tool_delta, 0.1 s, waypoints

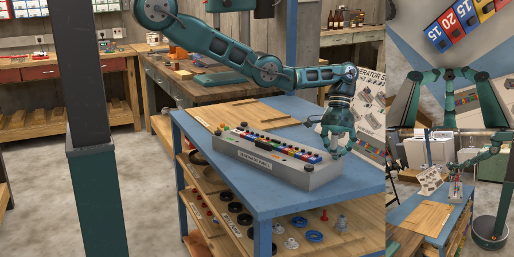R 422 495 1087, 9 98 16, 48 -19 86, 20, tips 0 -19 152, 15 9 152, -16 9 152. Base. Camera 576, -2 34 94, 100 6 0

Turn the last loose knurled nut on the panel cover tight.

R501499499500486580485t500519491i479488487m524486485 B500500501
